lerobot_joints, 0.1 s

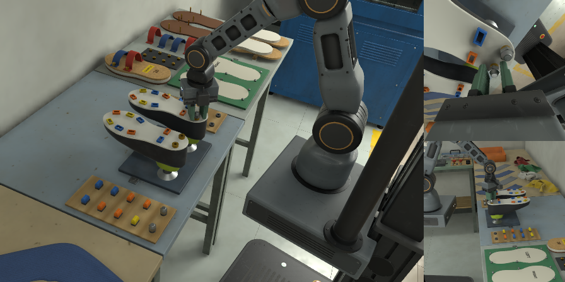R joints -9 16 121 0 43 -131, 431 57 169, -1 0 -100, -64 -77 1, 24. Torso joints 546. Base. Camera -41 811 830, 36 -67 -65, -83 -55 10
{"j1.pos": -8.8, "j2.pos": 16.2, "j3.pos": 121.1, "j4.pos": -0.3, "j5.pos": 43.2, "j6.pos": -131.3, "grip.pos": 25, "t1.pos": 546.1, "forward.pos": 0.0, "left.pos": 0.0, "turn_left.pos": 0.0}

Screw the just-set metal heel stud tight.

{"j1.pos": -8.8, "j2.pos": 16.2, "j3.pos": 121.1, "j4.pos": -0.3, "j5.pos": 43.2, "j6.pos": -131.2, "grip.pos": 0, "t1.pos": 546.1, "forward.pos": 0.0, "left.pos": 0.0, "turn_left.pos": 0.0}
